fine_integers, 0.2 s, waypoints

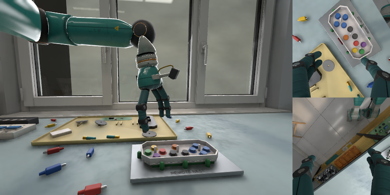R 346 -270 237, 0 0 -100, 0 100 0, 126, tips 0 -75 146, 12 74 147, -12 74 147. L 454 214 88, 10 -14 -99, -100 -2 -9, 99, tips 0 59 145, 12 -57 147, -12 -56 146. Base. Head 34 6. Camera 163 52 182, 82 56 -10, 56 -83 0
34649,-26973,23701,-5,31389,-8,12610,0,-7489,14559,1151,7363,14674,-1151,7363,14674,45396,21443,8818,22045,-21761,2619,9887,0,5923,14547,1152,-5707,14682,-1151,-5640,14640,0,0,0,5984,994

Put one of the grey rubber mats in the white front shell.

34665,-26977,23687,-5,31395,-8,12610,0,-7487,14559,1151,7360,14675,-1152,7360,14675,48786,24983,6417,19882,-24081,1071,8409,0,5378,14554,1152,-4615,14688,-1151,-4395,14547,-6,0,1,5980,996
